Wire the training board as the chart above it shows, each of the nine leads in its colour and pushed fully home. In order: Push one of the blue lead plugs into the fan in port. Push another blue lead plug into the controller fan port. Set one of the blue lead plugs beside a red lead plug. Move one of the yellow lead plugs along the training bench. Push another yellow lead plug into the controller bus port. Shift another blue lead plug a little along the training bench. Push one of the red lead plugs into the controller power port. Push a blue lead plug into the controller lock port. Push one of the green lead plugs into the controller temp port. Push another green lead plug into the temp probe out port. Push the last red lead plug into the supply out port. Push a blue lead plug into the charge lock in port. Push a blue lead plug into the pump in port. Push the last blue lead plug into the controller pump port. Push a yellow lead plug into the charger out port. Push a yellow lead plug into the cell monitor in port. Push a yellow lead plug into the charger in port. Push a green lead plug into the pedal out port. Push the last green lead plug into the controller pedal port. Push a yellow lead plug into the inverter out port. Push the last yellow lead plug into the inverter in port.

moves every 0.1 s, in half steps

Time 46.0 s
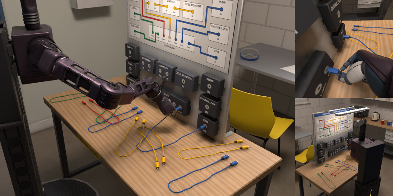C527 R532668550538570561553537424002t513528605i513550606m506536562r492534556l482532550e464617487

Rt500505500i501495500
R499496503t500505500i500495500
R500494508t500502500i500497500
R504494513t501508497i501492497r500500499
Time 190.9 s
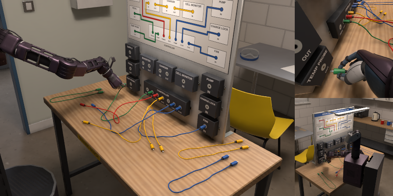C527 R463673634533571562556538426001t513530604i522549605m506538553r491536547l482535543e402620567

Rt504509497i493490496
Rt505509497i498490496
Ri501491497
hold
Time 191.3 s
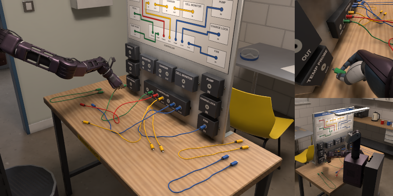C527 R463674634534571562556538426003t515528604i513550605m506538553r491536547l482535543e402620568

hold
hold
hold
R517498514497490503500t500511497i501490497
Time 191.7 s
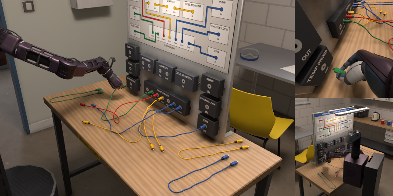C527 R463674634533571562556538426003t516528604i513550605m506538553r491536547l482535543e402620567

R533500525494482506500t500512496i502489496
R531498526495484506500
R517498516t501514495i503486495
R508496506t501512496i502488496
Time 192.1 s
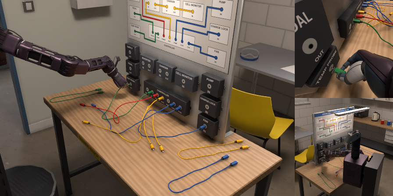C527 R468674639525574562561538431002t515529604i514550605m506538553r491536547l482535543e402620574

R506496505t500511496
R504496507
R505496509
R504496511t502514495i502485494
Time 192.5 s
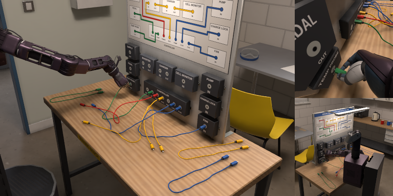C527 R469674639525574562561538430002t514529604i513551605m506538553r491536547l482535543e402620576

R504496513t503516494i503482493
R505496515t504519492i504480491
R505496517t504521491i504478490
Rt504523490i505475488
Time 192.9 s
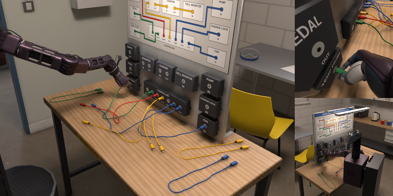C527 R470673640526574562561538430001t513530604i513551605m506538553r491536547l482535543e402619579

Rt505524489i506474487
hold
Ri505474487
hold
R500498508t503512496i503486495
R499500503t500499500i500499500
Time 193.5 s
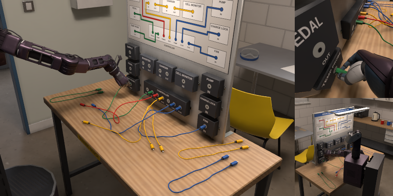C527 R470673640526574562561538430001t513530604i513551605m506538553r491536547l482535543e402619579

R498502501500502500500t500498500i500502500
R500506500500508500500t500496500i499503500e501496504
R489506493500514500500t500496500i500503500
R470502478499516498500
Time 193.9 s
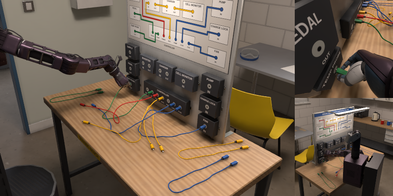C527 R470674640528574561558538427007t513526604i513555605m506538553r491536547l482535543e402619579

R464498473499514498500t500497500m500499504r500500502l500499503
R476496482t500497501m500499506r500499503
R490498495i500501500m500499506r500498506l501499505
Rm500499503
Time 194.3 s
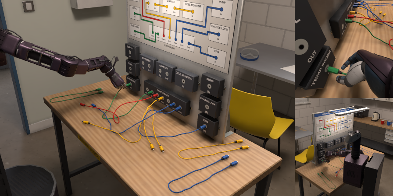C527 R465674636533574559553537424011t512523604i513556606m506536558r491534550l482534546e403620573

Rm500499503r500500503l500500502
Rt500506500i500494500m499501503r500500503l500499502
hold
Rt500506500i500494500
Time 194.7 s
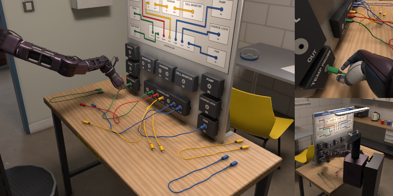C527 R465674636533574559553537424006t513526605i513553606m505536562r491534555l482533549e403620573

Rt500505500i501493500m500500501
Rt500505500i501494500
Rt500505499i501493499
Rt500502499i500496499
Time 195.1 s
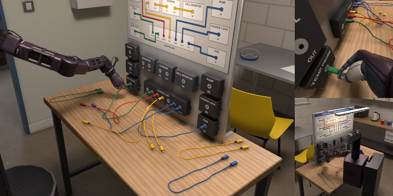C527 R465674636533574559553537424000t512531605i514547606m505536563r491534555l482533550e403620573

Rt501509497i502489496m500500499r500500499
R498498501t502515494i503483493m500500497r500500497l501501498
R501498504t502520492i504480491
R505496509m500500497
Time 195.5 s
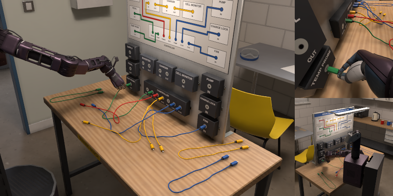C527 R466674637532574559553537424000t512532604i514546606m505537560r491534553l482533548e403620574

R507496510m500500497r500500498l500500498
R509496514r500500498
R511498515m500500497r500500498l500500498
R512498517
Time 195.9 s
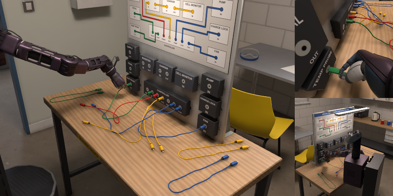C527 R466674637533574558553537423000t510534604i513547606m505537557r491534551l482533546e402620576

R510498518m500500497r500500498l501501498
hold
hold
Rm500501498r500501498l500501499
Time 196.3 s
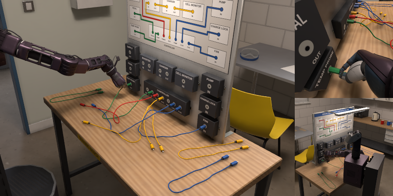C527 R467674638533575558553537423000t510534604i513547606m505537553r492534548l482535544e402620577

hold
R503498510t504514495i503482493m500501500r500501500
R502498506t503503499i501493497m500499504r500500503l500500501
R501500502t503491501i500507499m500499508r500501504l501498504
R501500502t502487501i498511499m500500506r500499505l501498506
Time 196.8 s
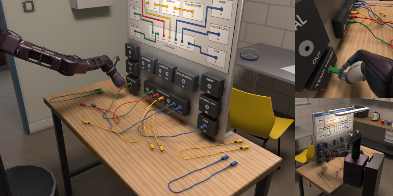C527 R467674638532574559553537424001t512530604i513550605m505537559r492535551l482534546e402620576

R487496492t502486500i499512499r500500503
R465486475503500501500i499509500m500500502
R442470455505500503500t500497500i500503500r500500502l500500501
R428456443508500506500i500499500
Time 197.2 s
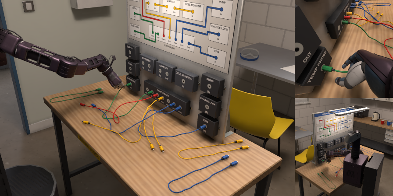C527 R460670632532573560553539425017t513519604i513560605m505537561r492534554l482533550e403619567

R417448436509496508500t500501500m500500501e502454391
R415448434509488508500t500501500i500499500e497440388
R422458438506474506500e490434394
R438476450503456501500
